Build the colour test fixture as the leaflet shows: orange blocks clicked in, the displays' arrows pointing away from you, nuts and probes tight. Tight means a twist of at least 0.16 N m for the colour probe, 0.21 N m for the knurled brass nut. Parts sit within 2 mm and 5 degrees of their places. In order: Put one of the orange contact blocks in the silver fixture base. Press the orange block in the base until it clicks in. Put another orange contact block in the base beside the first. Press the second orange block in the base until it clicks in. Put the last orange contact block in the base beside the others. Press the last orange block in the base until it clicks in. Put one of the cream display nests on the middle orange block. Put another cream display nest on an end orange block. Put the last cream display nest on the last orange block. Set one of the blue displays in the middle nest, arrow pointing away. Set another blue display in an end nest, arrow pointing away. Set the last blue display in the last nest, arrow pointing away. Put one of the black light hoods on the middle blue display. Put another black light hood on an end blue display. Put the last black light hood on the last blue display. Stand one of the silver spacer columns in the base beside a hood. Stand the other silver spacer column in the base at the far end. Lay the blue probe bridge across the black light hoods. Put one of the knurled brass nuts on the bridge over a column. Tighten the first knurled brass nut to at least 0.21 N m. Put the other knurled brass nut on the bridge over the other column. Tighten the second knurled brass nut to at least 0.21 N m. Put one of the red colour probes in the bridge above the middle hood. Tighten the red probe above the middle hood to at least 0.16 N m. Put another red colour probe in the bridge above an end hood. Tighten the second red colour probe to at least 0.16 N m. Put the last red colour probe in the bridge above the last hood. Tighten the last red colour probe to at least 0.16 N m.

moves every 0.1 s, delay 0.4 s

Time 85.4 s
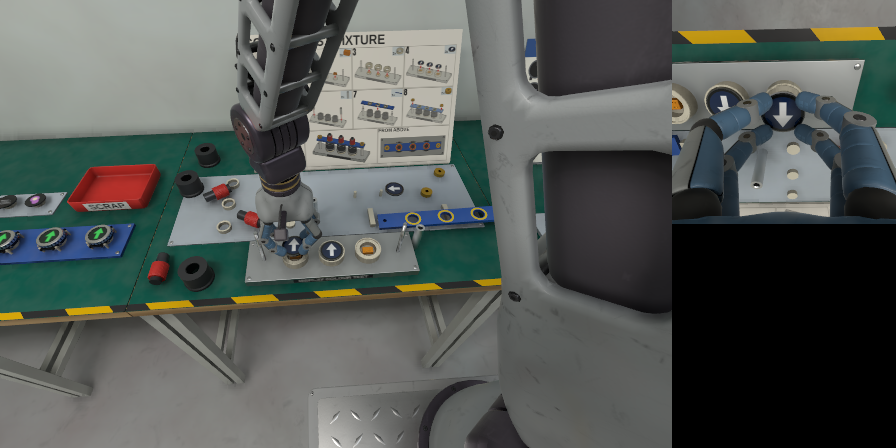C551 R483615337500600500400500492022t519482646i518519647m482518647r482480647e516475293 E496551

R500508500i500487495
R500504500t500504498i500492496m500492496r500510496
R500501500t500497500i500500499m500501499r500501499
Rt500492501i500506500m500507500r500495500
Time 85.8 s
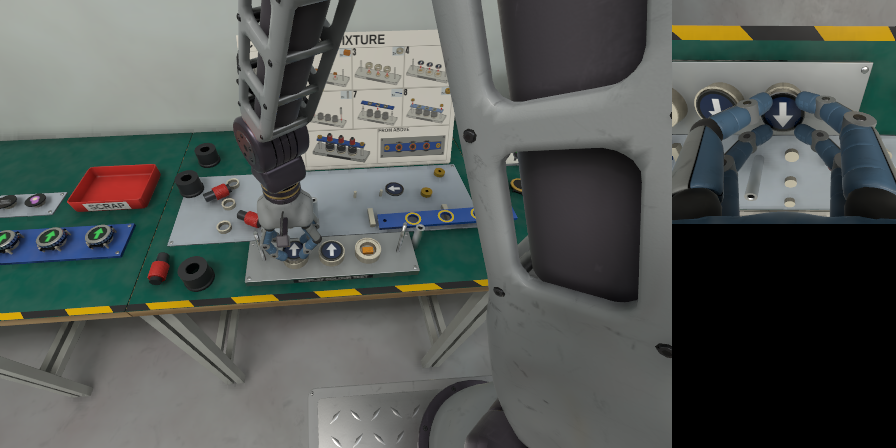C551 R482620337500600499401500490022t519482646i518519647m482518647r482480647e513477296 E496551

Rt499492501i500508501m500509501r500494500
Rr500494500
hold
Ri500501500m500501500
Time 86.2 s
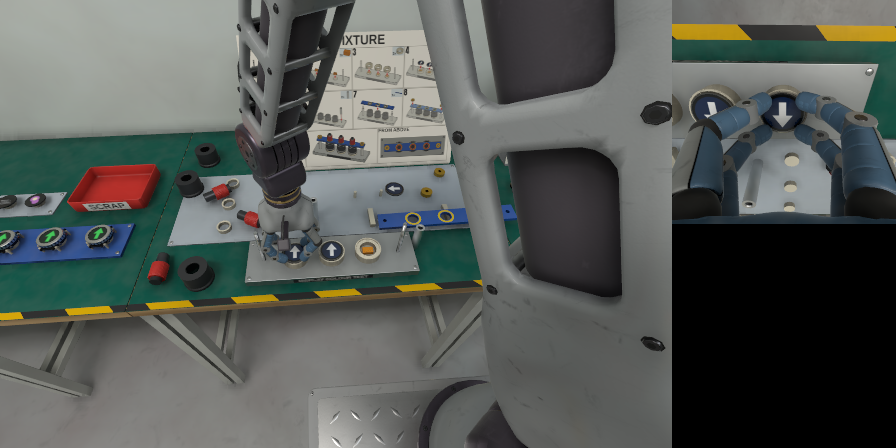C551 R482622337500600499401500490023t519481646i518519646m482518646r482479647e512478297 E496551

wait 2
R500493500
R501486501
R508479507500503500500
R517477515500506500500
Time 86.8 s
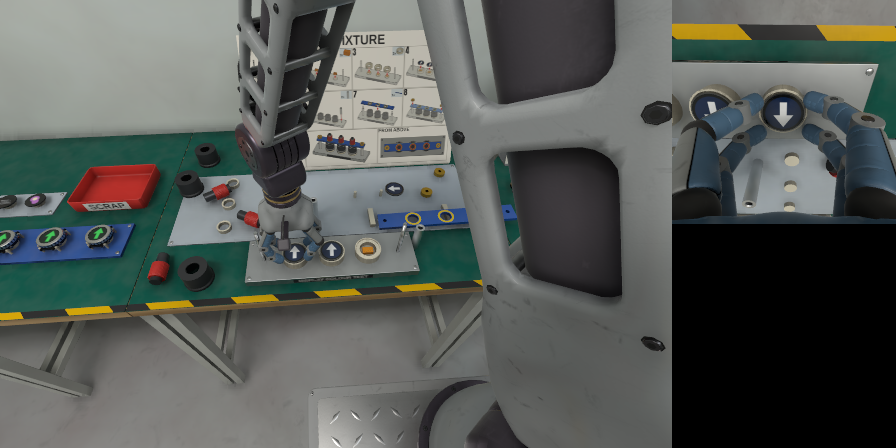C551 R482622337500600500401500490037t518473647i518527647m482526647r482473647e512478297 E496551

R528483526500511500500
R537493536500515500500
R543499540500516500500
R544499540500516499500
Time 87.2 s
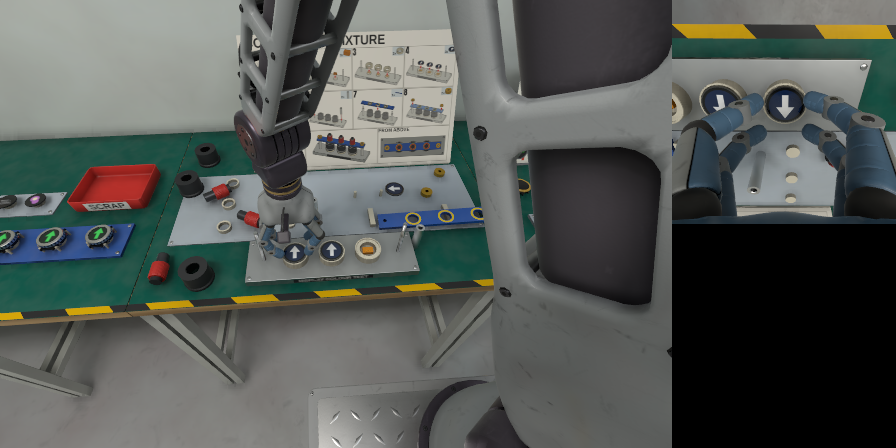C551 R485615339500600500400500493037t518473647i518527647m482526647r482473647e518475294 E496551

R543500540501516499500
R543500540501516499500
R543500540501517500500
R543500540500517500500
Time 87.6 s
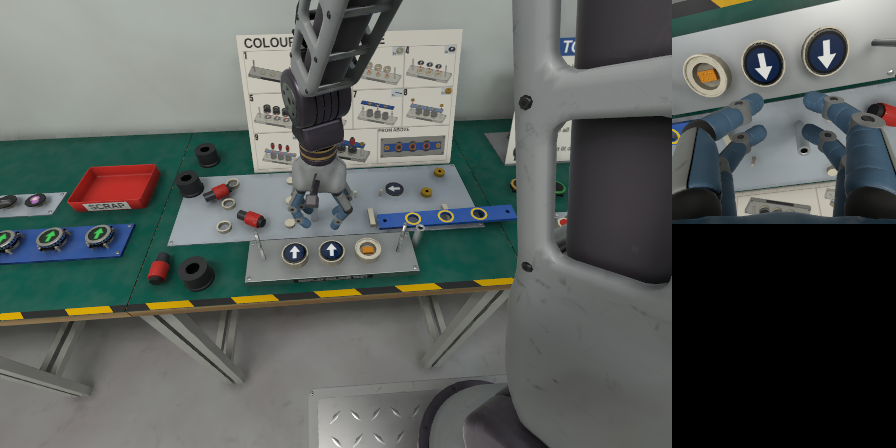C551 R499612352499600499401500511037t518473647i518527647m482526647r482473647e525475299 E496551

R543501540500516499500
R542503539501516499500
R537510534501514500500
R530518528500512500500
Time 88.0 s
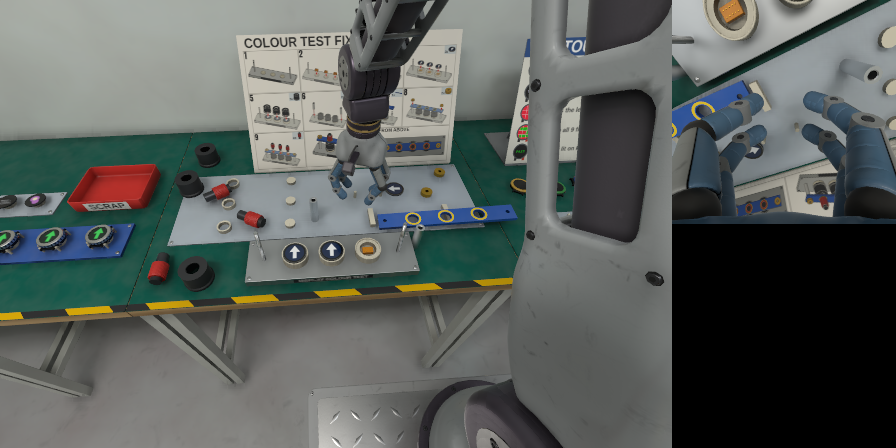C551 R518612370499600500407500536037t518473647i518527647m482526647r482473647e533478308 E496551

R519519518500508499500
R509514509501503499500
R503507503
hold
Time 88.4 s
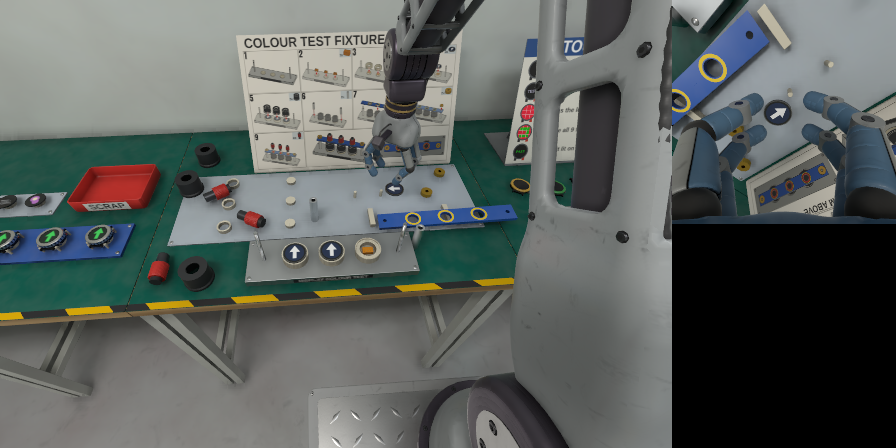C551 R536613386499600500417500556037t518473647i518527647m482526647r482473647e542484318 E496551

hold
hold
hold
R499506499
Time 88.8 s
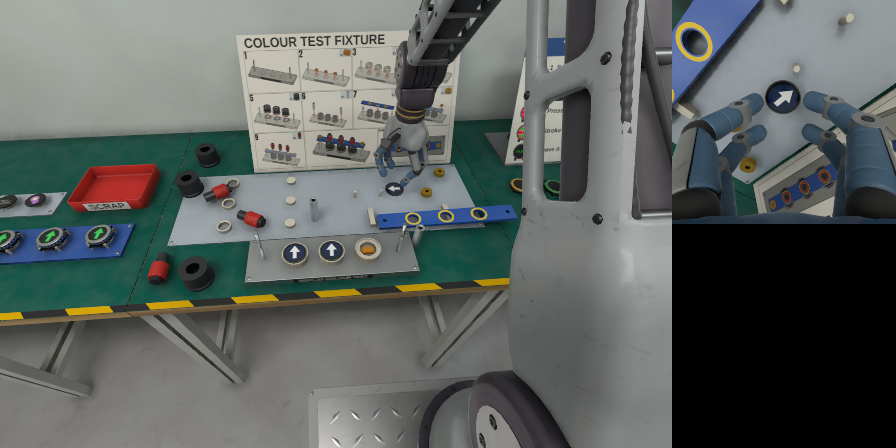C551 R542620391500600500422500562037t518473647i518527647m482526647r482473647e544489324 E496551

R499512499500501500500
R500518499
R500520499
R500517500
R500511500
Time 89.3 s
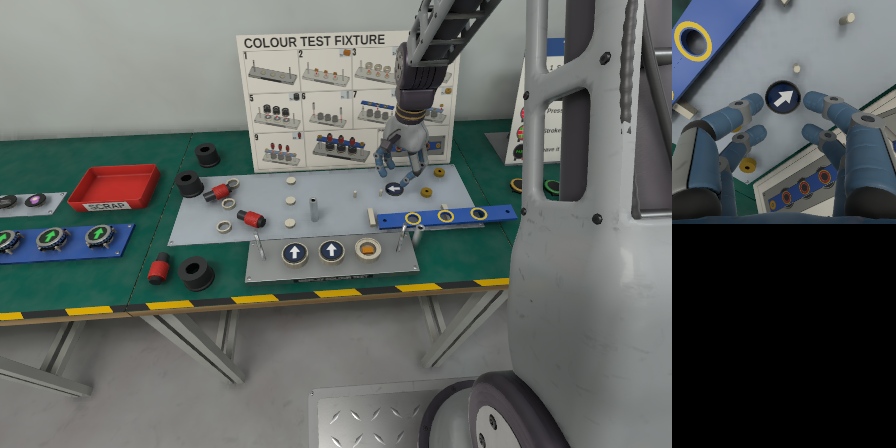C551 R541622391500600500422500562037t518473647i518527647m482526647r482473647e544490325 E496551

R500506500
hold
hold
hold
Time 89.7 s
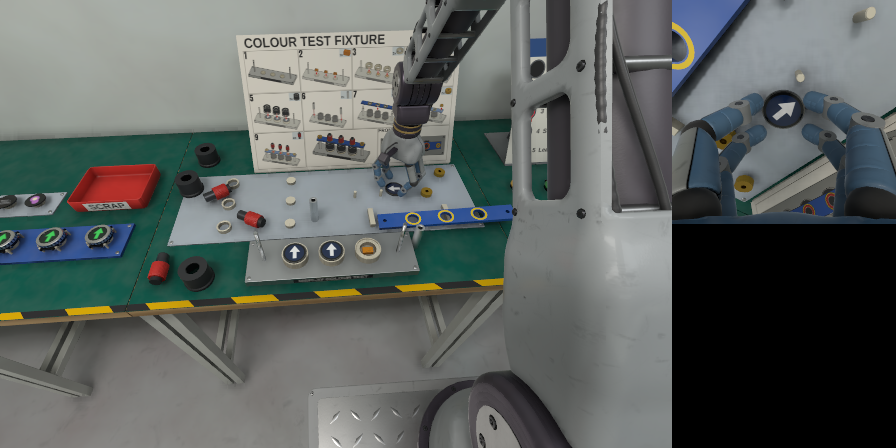C551 R541628390500600500422500563037t518473647i518527647m482526647r482473647e543494328 E496551

Rt500504500i500496500m500496500r500504500
Rt500505500i500494500m500495500r500505500
Rt500505500m500495500r500505500
Rt500505500i500494500m500495500r500505500
Rt500506500i500499500m500495500r500505500
R500500500t501500500m500495500r500502500
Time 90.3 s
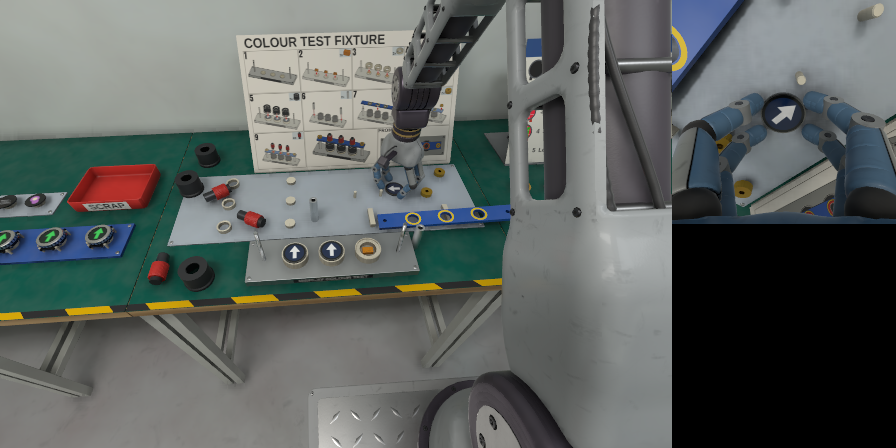C551 R541630390500600500422500563036t518474647i518526647m482526647r482474647e543494329 E496551

Rm500494500r500500499
Rt500503499i500495499m500496499r500504499
Rt500508498i500490497m500492497r500509497
Rt500511497i500486495m500488495r500514496
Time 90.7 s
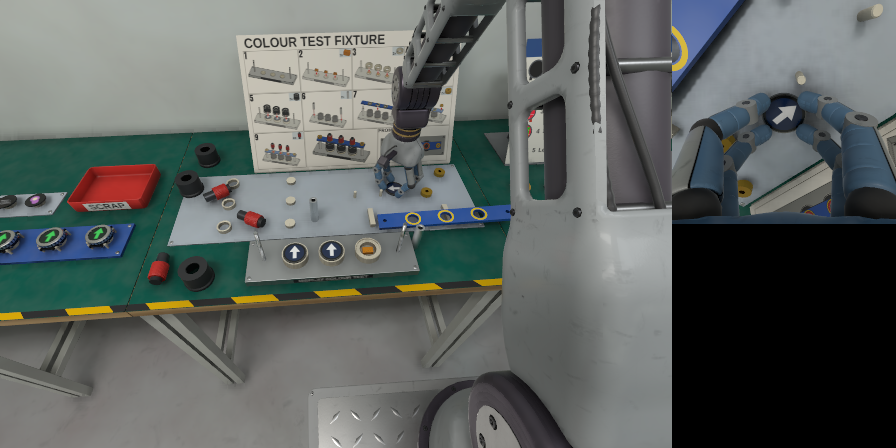C551 R541630390500600500422500563025t518480647i518521647m482520647r482479647e543494329 E496551

Rt500510497i500486495m500486495r500515495
Rr500515495
R500498500
R500491500
R498485496500504500500
R495482488500510500500
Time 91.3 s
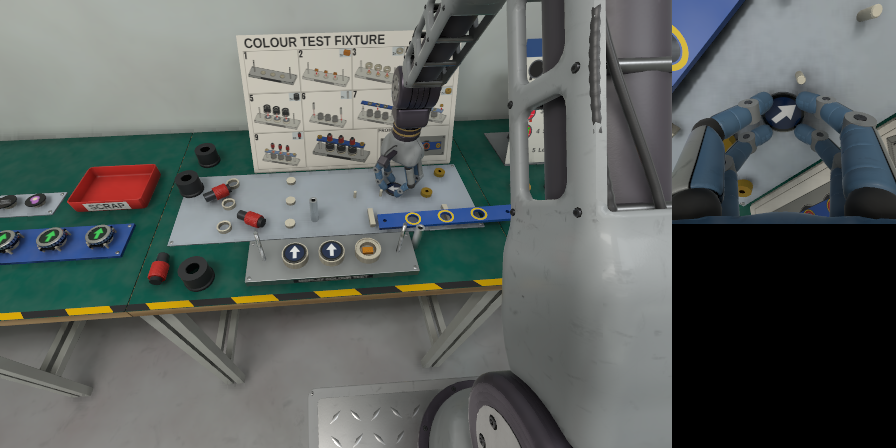C551 R541630390500600500422500563022t519482647i518520647m482518647r482479647e543494329 E496551

R491483478500518500500
R488487469500526500500
R484489461500534500500
R481488455500540500500
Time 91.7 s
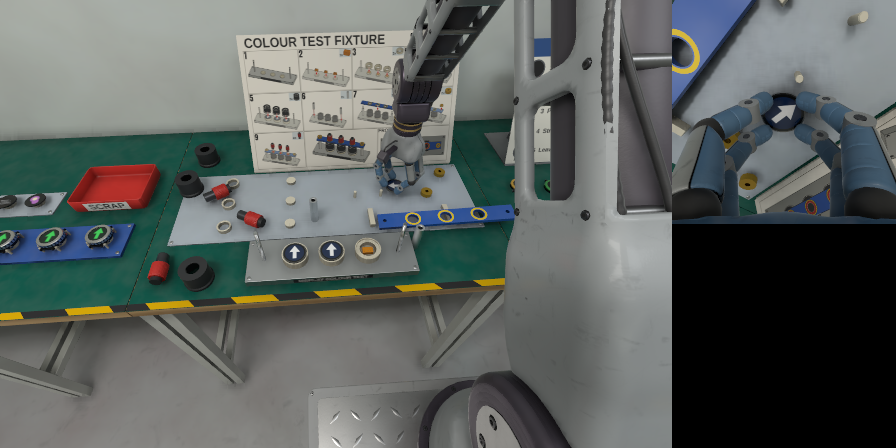C551 R541625389500600500425500566021t519482647i518520647m482518647r482479647e543492327 E496551

R479486451500543500500
R479486449499544500500
R480487450499543501500
R481488453500541501500
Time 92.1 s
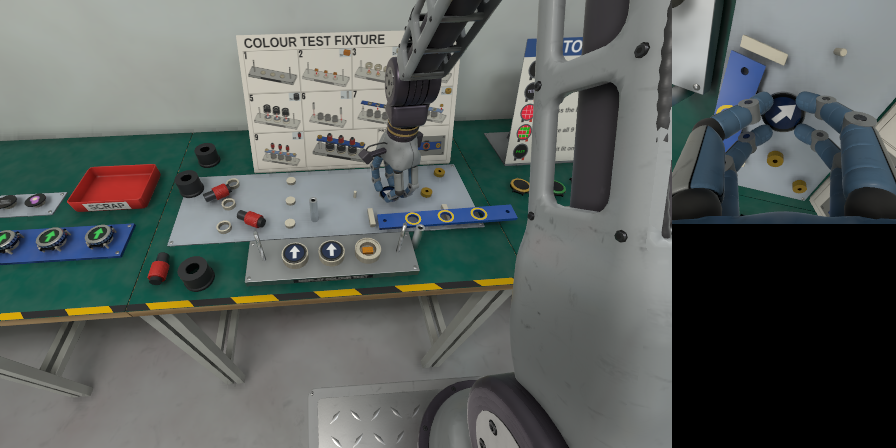C551 R533619372501600501467500595021t519482647i518520647m482518647r482479647e540481313 E496551

R483491460500535500500
R487496468499528500500
R491503478499520500500
R495509489499510500500
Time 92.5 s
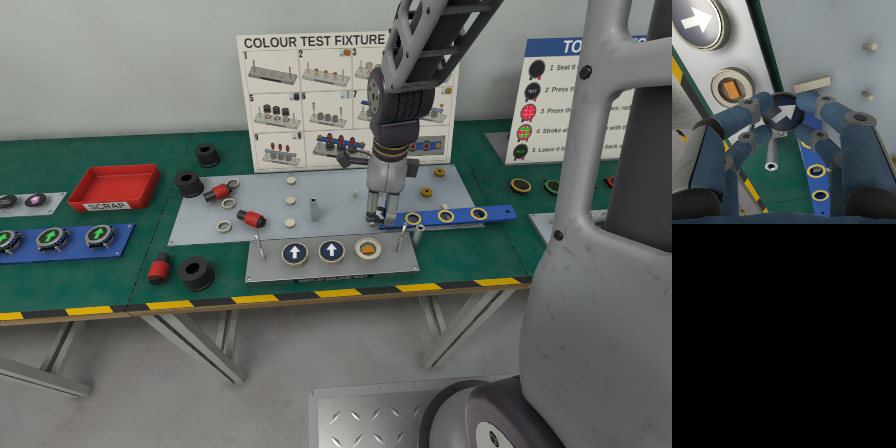C551 R524613350500600501531499595021t519482647i518520647m482518647r482479647e537472297 E496551

R498511497499503501500
hold
R500501500500500500500
hold
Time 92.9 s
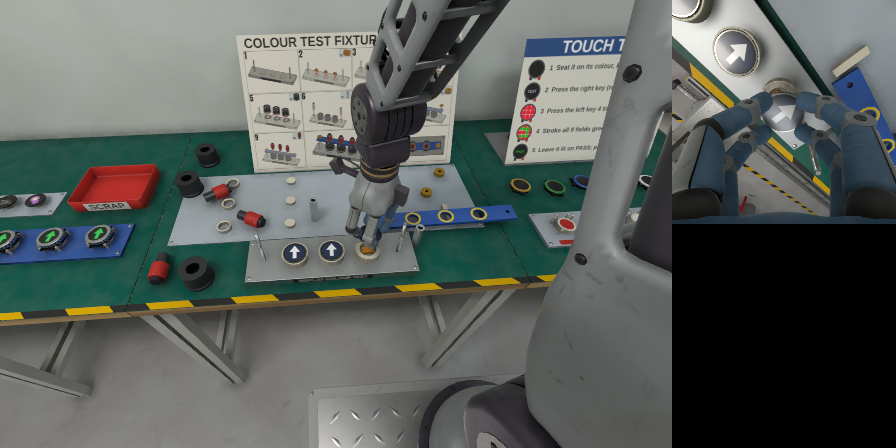C551 R520613340501600500558500582021t519482647i518520647m482518647r482479647e535470292 E496551

hold
R501504500
R501509500500499500500
R501513499
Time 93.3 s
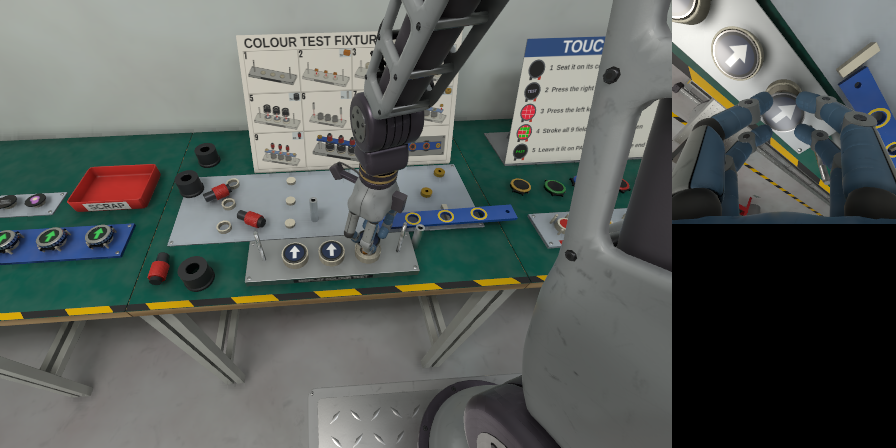C551 R520615340501600499558500581021t519482647i518520647m482518647r482479647e534471294 E496551

R501513499501499500500
R501511500
R500508500m500487495
Rt499505497i500491496m500492496r500510496
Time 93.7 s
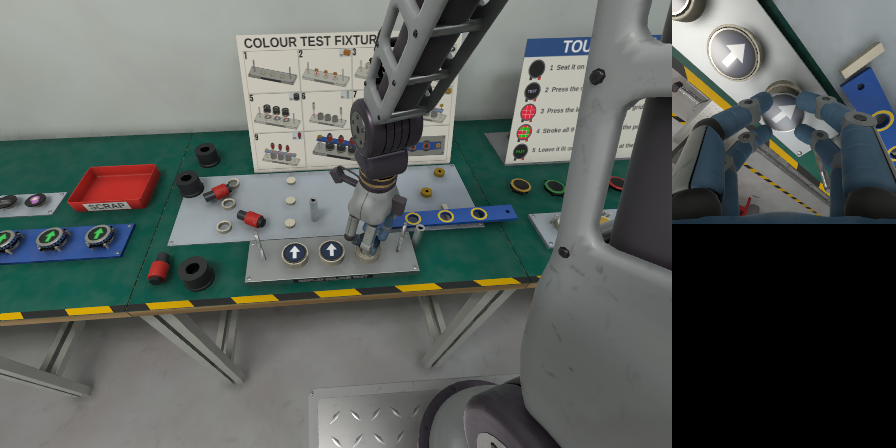C551 R520618340501600499558500582021t519482647i518520647m482518647r482479647e533472297 E496551

Rt499497500i500500499m500501499r500501499
R500500500t499492500i500506500m500507500r500495500
Rt499491500i500507500m500509500r500494500
Rt500493500i500507500r500494500
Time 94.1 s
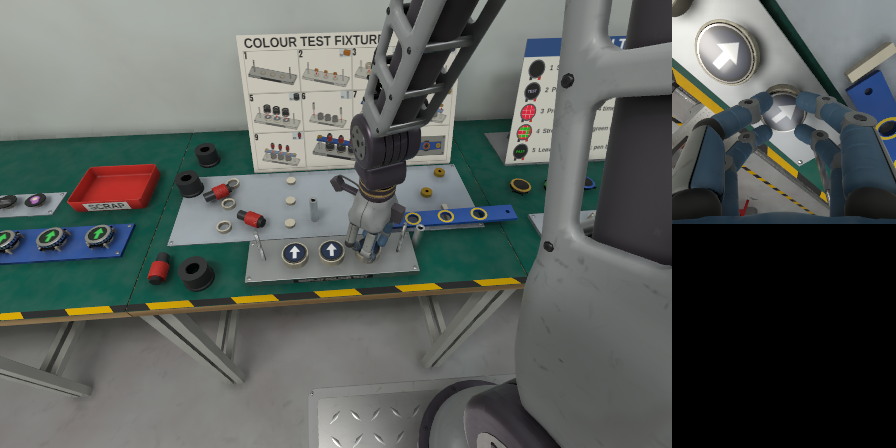C551 R520622340501600500557500582021t519482647i518520647m482518647r482479647e532474300 E496551

Ri500503500m500504500r500497500
Rm500501500
hold
Rt500501500
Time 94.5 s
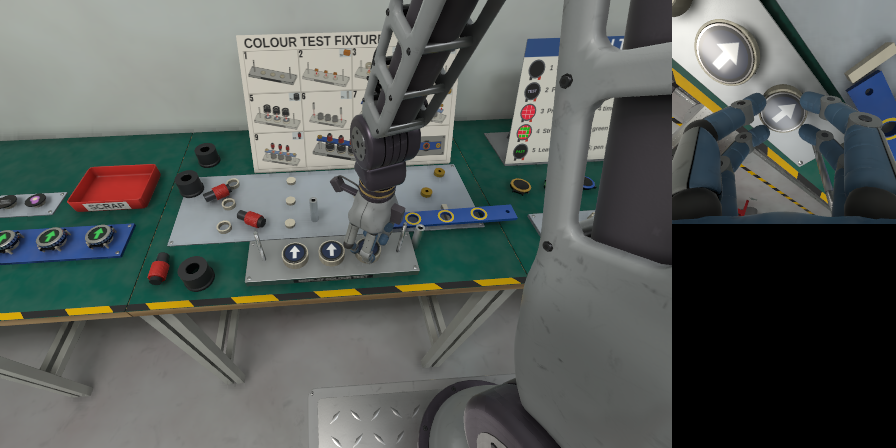C551 R520622340501600500557500582036t518474646i518525646m482526646r482475646e532474300 E496551

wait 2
R500494500
R499487500t500497500i500502500m500502500r500498500
R495477499500499500500t500494500i500506500m500505500r500494500
R490469498499497500500t500492500i500508500m500508500r500492500
R480463496500495500500r500493500
R469463495500493500500i500504500
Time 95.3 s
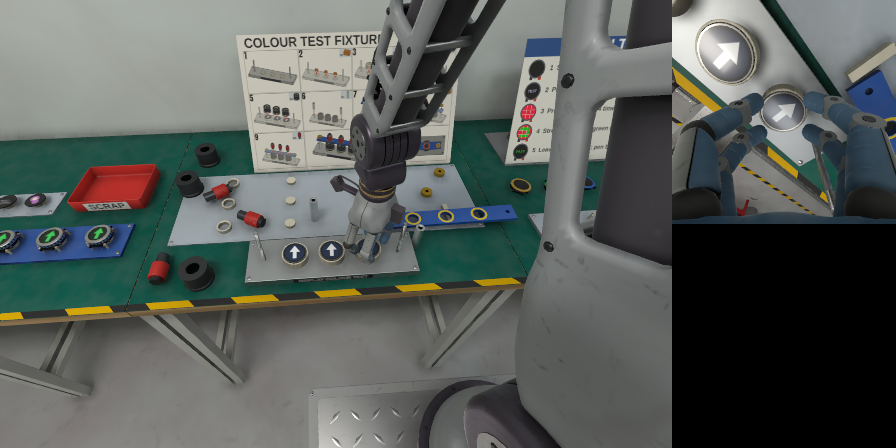C551 R520620340501600500557500582037t518474646i518526646m482527646r482474646e533473297 E496551

R458473493500490500500
R450486493499488500500
R446495491499487500500
R446499491499487501500
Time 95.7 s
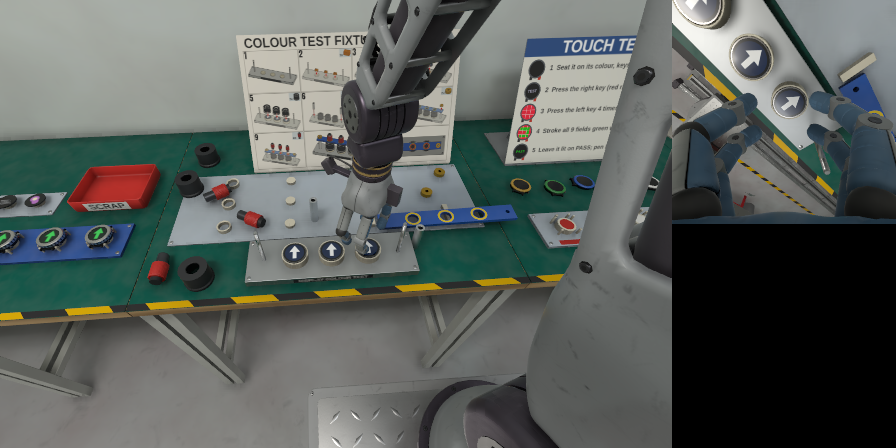C551 R513606339501600500552499585052t518466646i518534646m482534646r482466646e534467284 E496551

R446501491500487501500
R446501491500487501500
R445500491500488501500
R445500492499488501500
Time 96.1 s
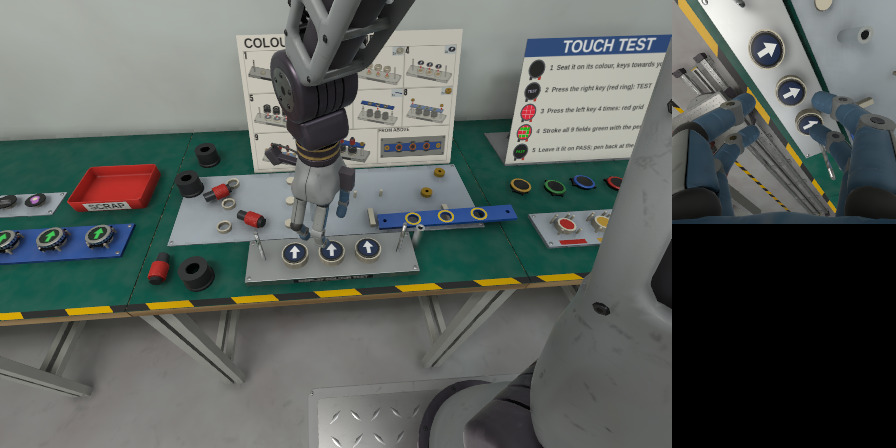C551 R495600336501600500538499592053t518466646i518535646m482535646r482465646e528468282 E496551

R445500491499487501500
R446502491500487501500
R448509491500488501500
R452519493500489501500
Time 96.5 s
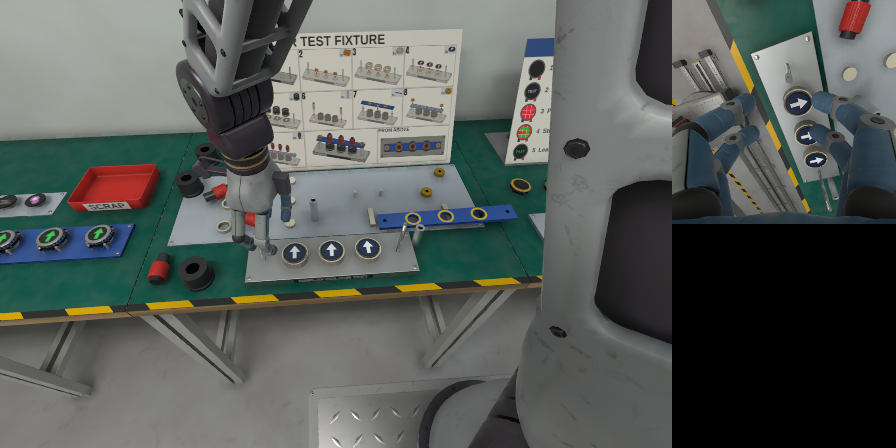C551 R468600332501600500518500598053t518466646i518535646m482535646r482465646e514472284 E496551

R462527494500491501500
R474530496500493501500
R485525498
R492516499500498501500
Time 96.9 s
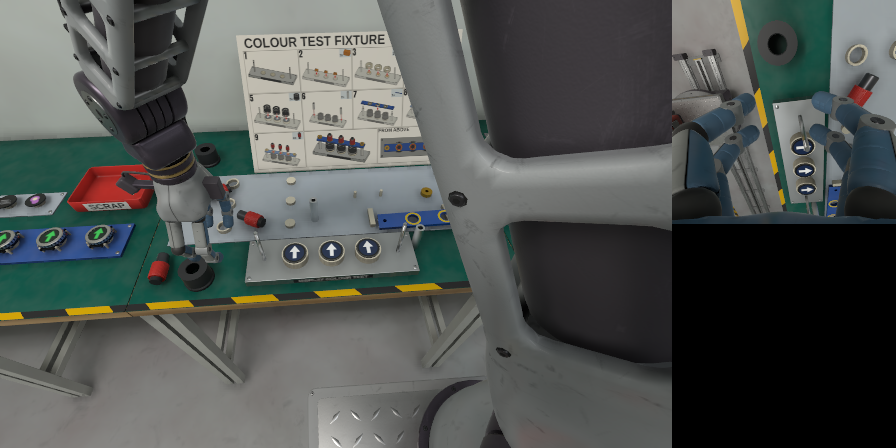C551 R447602329501600500501500600053t518466646i518535646m482535646r482465646e504477285 E496551

R496507499
hold
hold
hold
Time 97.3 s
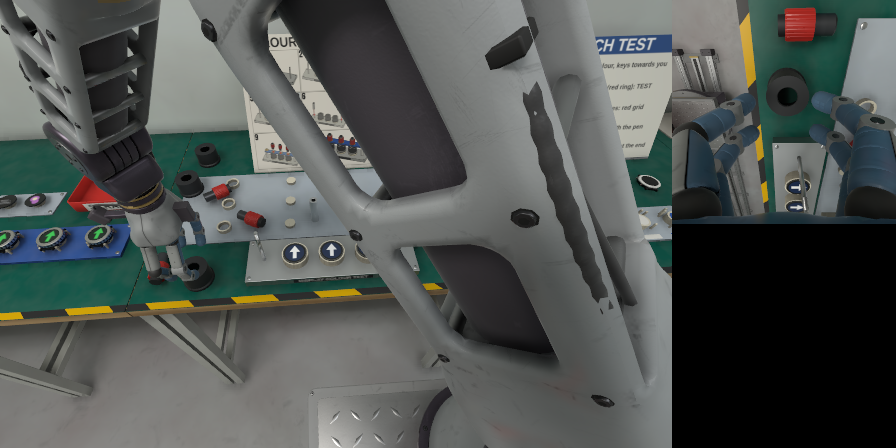C551 R434615327500600500490500600053t518466646i518535646m482535646r482465646e491486289 E496551

R500506501
R500512503
R500518504
R500520503
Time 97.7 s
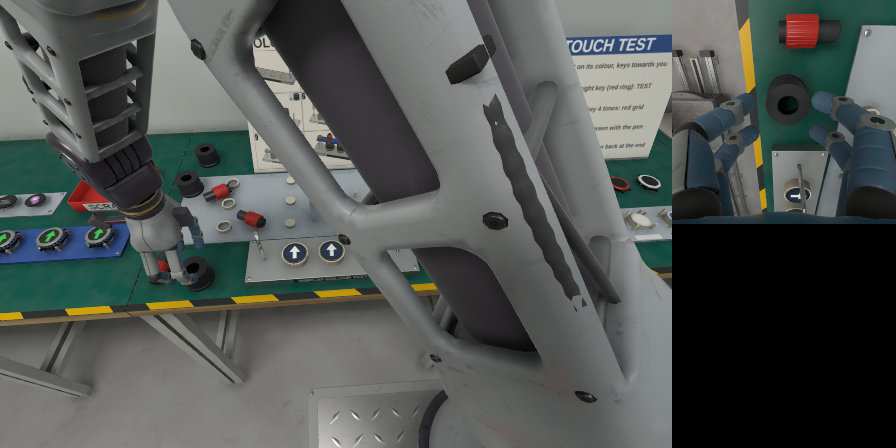C551 R434616327500600500489500599053t518466646i518535646m482535646r482465646e490486289 E496551

R500517502
R500511500
R500505500
hold
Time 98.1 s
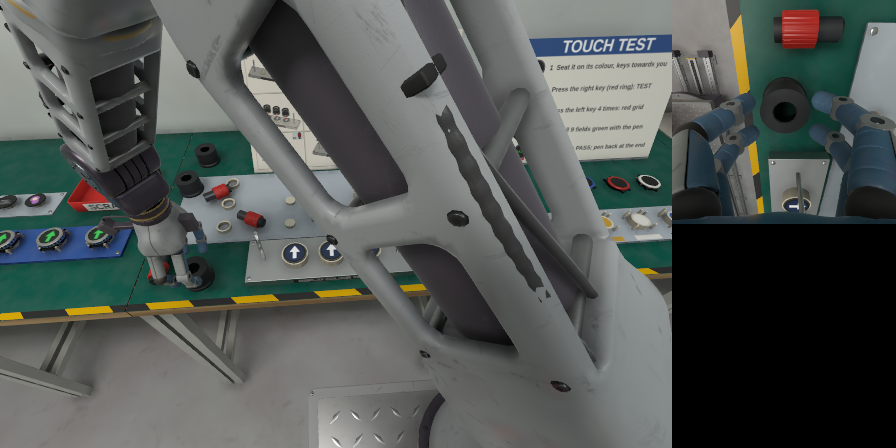C551 R434621328500600500489500599053t518466646i518535646m482535646r482465646e488489291 E496551

hold
hold
Rt500503500i500497500m500497500r500503500
Rt500505500i500495500m500495500r500505500
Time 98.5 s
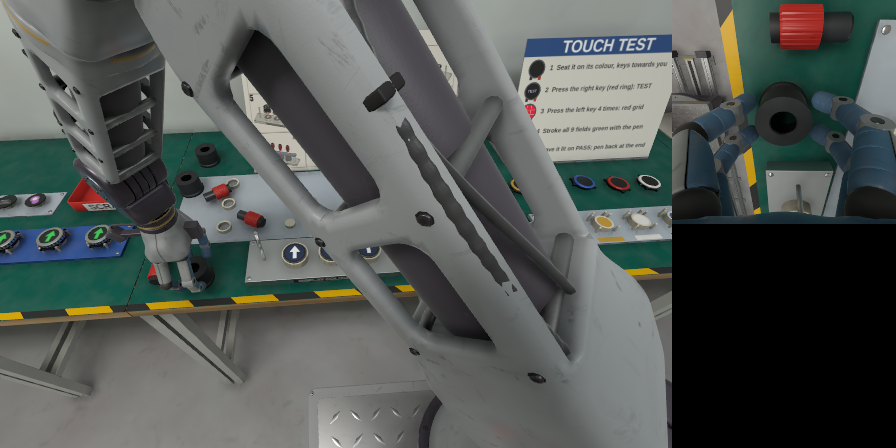C551 R434626329500600500489500599053t518466646i518535646m482535646r482465646e486492293 E496551

hold
Rt500505500i500495500m500495500r500505500
Rt500504500i500495500m500495500r500505500
Rt500504500i500495500m500495500r500505500
Rt500501500i500499500m500499500r500501500
Rt500505499i500492498m500492498r500507498
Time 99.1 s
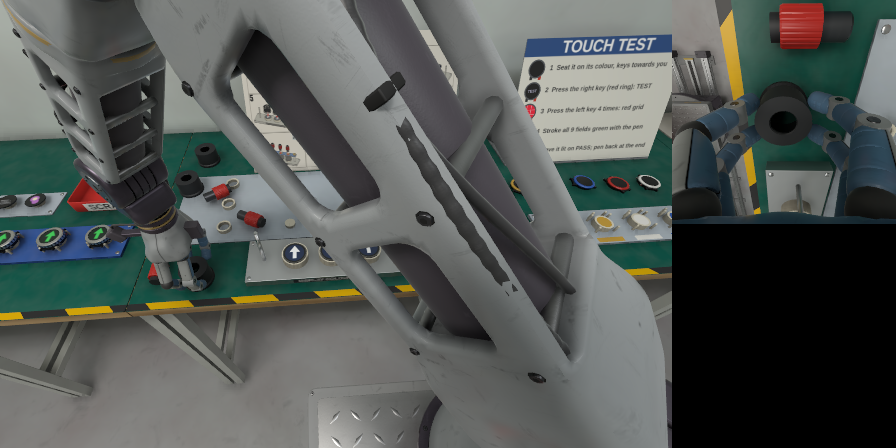C551 R434626329500600500489500599044t518470646i518530646m482530646r482470646e486492293 E496551

Rt500511497i500485496m500484496r500515496
Rt500515495i500479493m500479493r500521493
Ri500481494m500480494r500520494
Rr500519494
R500497500
R500491500
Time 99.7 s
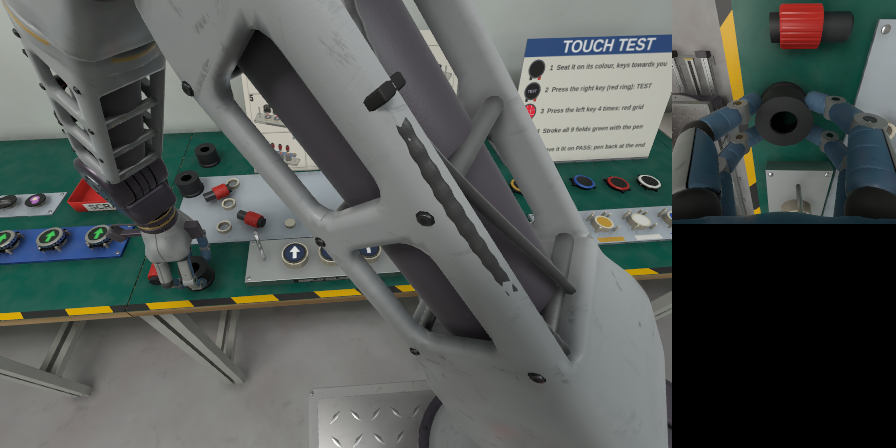C551 R434626329500600500489500599038t519473646i518527646m482527646r482473646e486492293 E496551

R502482500
R505473501500501500500
R511464502500502499500
R518456503500502499500
R526454504500503500500
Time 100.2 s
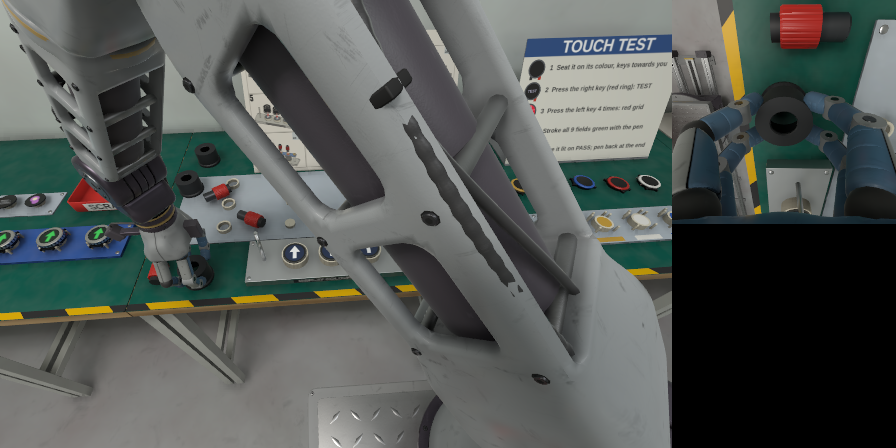C551 R434624329500600500489500599037t519474646i518526646m482527646r482474646e487491292 E496551

R535458506500505500500
R543469507500506499500
R550484508499506499500
R554496509499507500500
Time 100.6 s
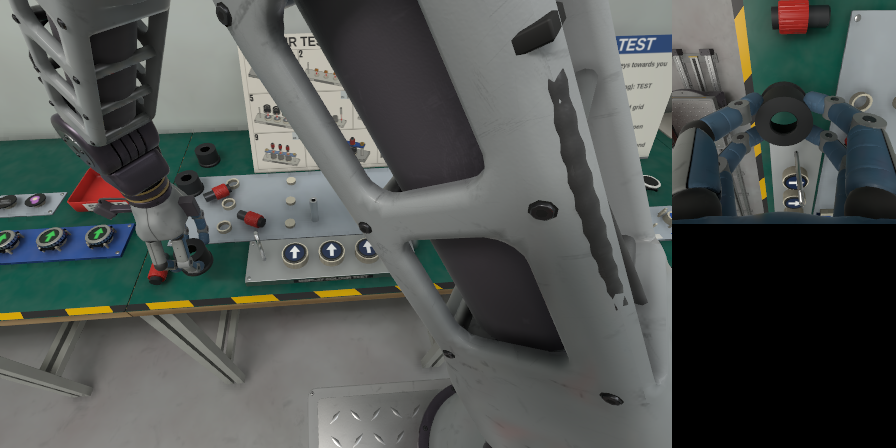C551 R439609329500600500492500600036t519474646i518526646m482526646r482474646e496482288 E496551

R555500510500507500500
R556500509500507499500
R556500509500507499500
R555503509500507499500
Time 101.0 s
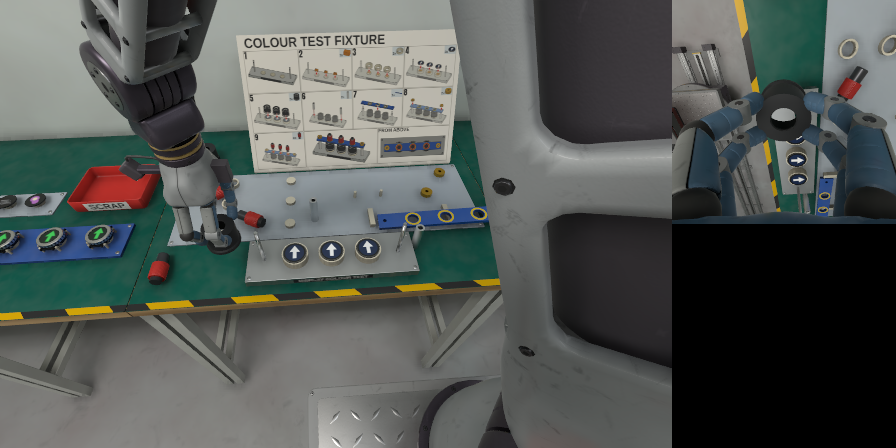C551 R457595332500600500500500600036t520474646i518526646m482526646r482474646e512473283 E496551

R554509509500507499500
R544519508501505499500
R528531505501503499500
R514532503500502499500
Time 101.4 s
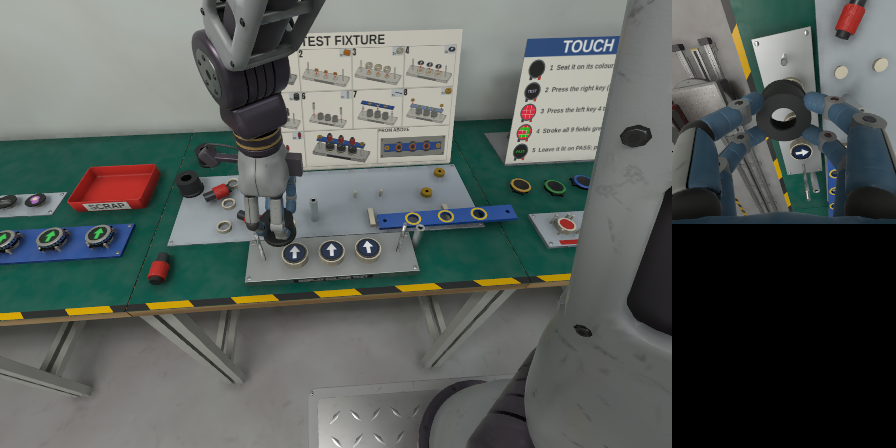C551 R484595336499600499512501599036t520474646i518526646m482526646r482474646e527468281 E496551

R505523501
R501513500
hold
hold
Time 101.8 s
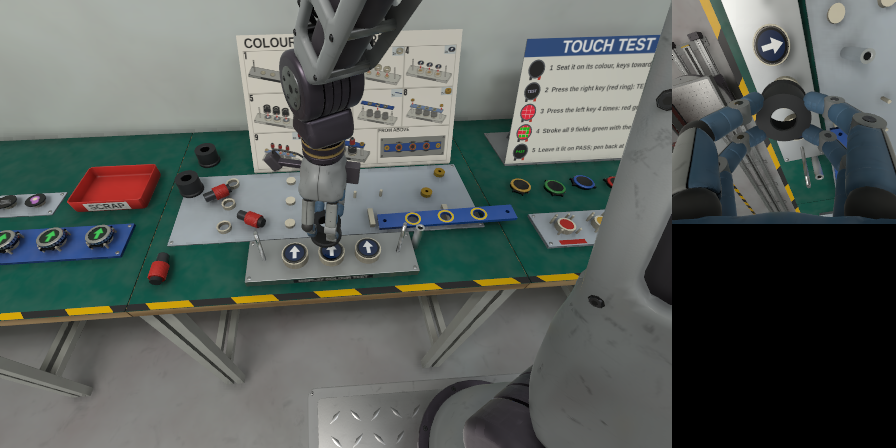C551 R500603339500600500518500598036t520474646i518526646m482526646r482474646e530468285 E496551

Rt498512497i501481495m501483495r501518495
Ri501481495m501483495r501518495
R500502500i501481495m501482495r501518495
R499506500i501482494m501482494r501518494
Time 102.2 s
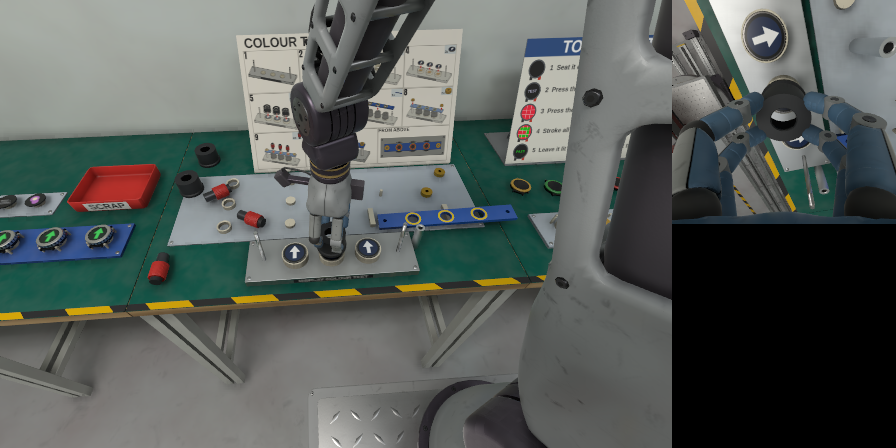C551 R501610339500600500519500598036t520474646i518526646m482526646r482474646e527470290 E496551

R499510500i501482494m501482494r501518494
R500511500500500499500i501482494m501483494r501518494
R500509500i501482494m501483494r501518494
R500508501i502482494m502483494r502518494
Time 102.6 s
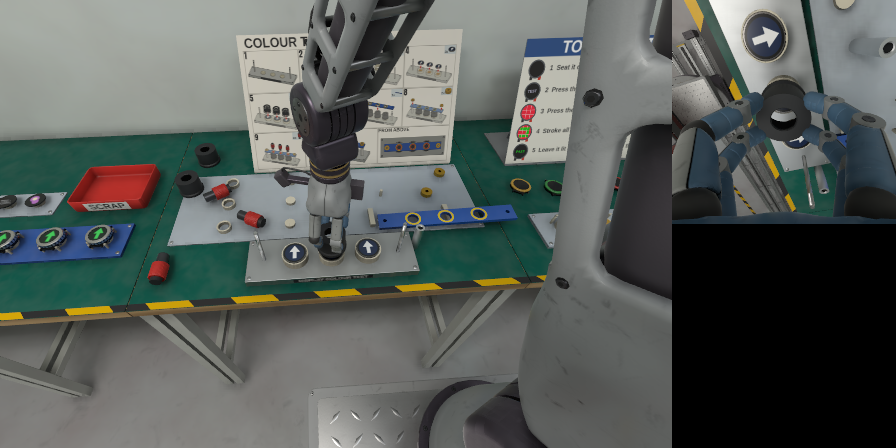C551 R501610339500600500519500598036t519474646i518526646m482526646r482474646e527471290 E496551

R500506501i502482494m502483495r502518494
R499503499i502482494m502483495r502518494
R500500498i502482494m502483495r502518494
Ri502482494m502483495r502518494
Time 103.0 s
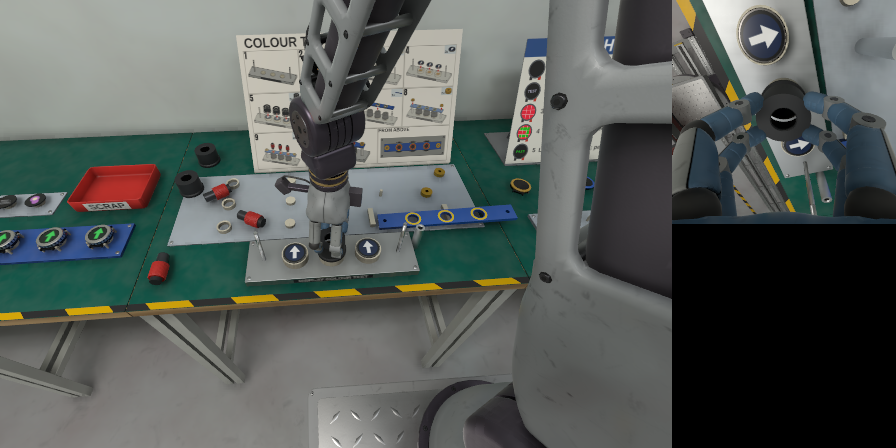C551 R501615339501600500519500598036t519474646i518526646m482526646r482474646e525472293 E496551

R501500500i502482494m502483495r502518494
R500500501i502482494m502483495r502518494
Rt499506499i501491498m501491498r501509498
Rt500501500i500499500m500499500r500501500
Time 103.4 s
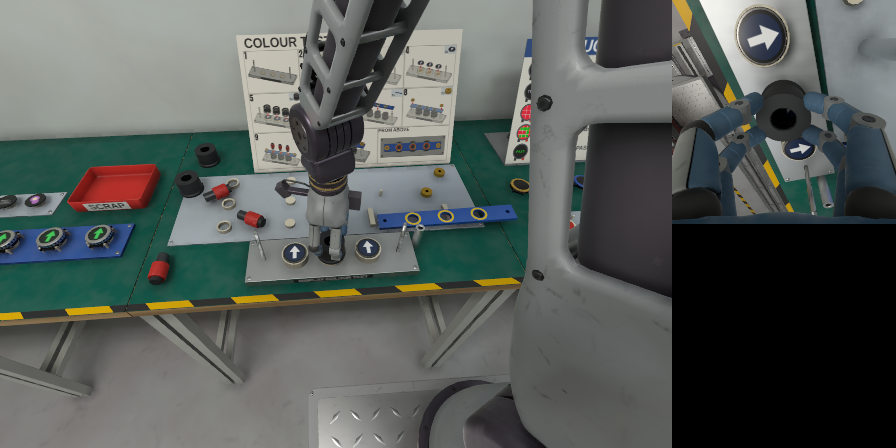C551 R501616338501600500519500598036t519474646i518526646m482526646r482474646e524473294 E496551

Rt500499500i500501500m500501500r500499500
hold
Rt500499500i500501500m500501500r500499500
Rt500499500
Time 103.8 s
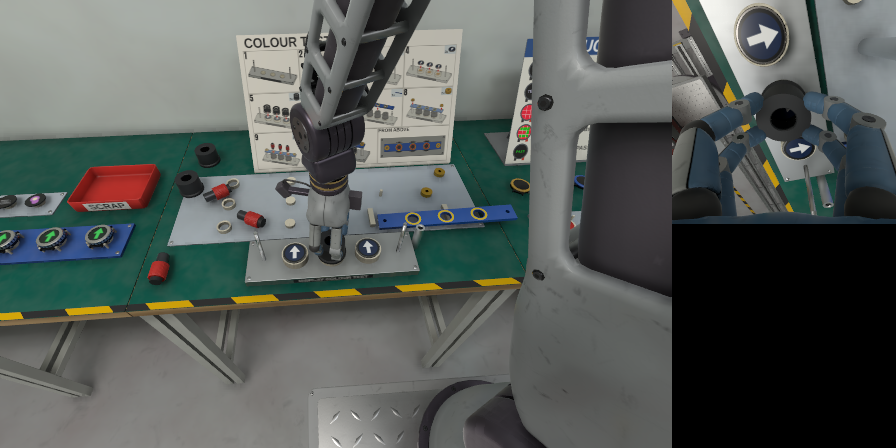C551 R501616339501600500519500598038t519473646i518527646m482527646r482473646e524473294 E496551

Rt499495500i500505500m500505500r500496500
Rt499492500i500508500m500507500r500493500
Rt499492500i500508500m500508500r500492500
Rt500497500i500504500m500504500r500496500
Ri500501500r500499500
